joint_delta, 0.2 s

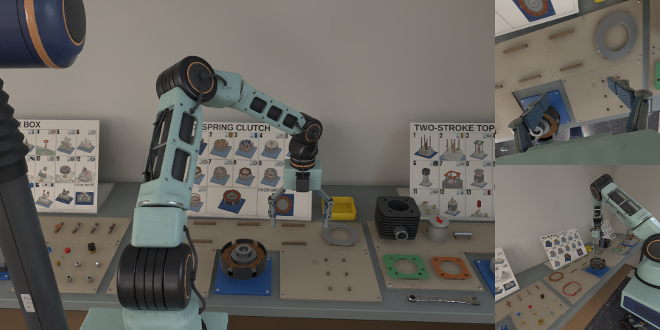R joints -1 45 -44 93 36 57 -56, 495 -255 98, -1 1 -100, 1 -100 -1, 127. Torso joints 363. Base. Camera -544 -196 824, 88 7 -47, 7 -100 -2

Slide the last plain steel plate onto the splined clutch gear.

R574569513362512555500500
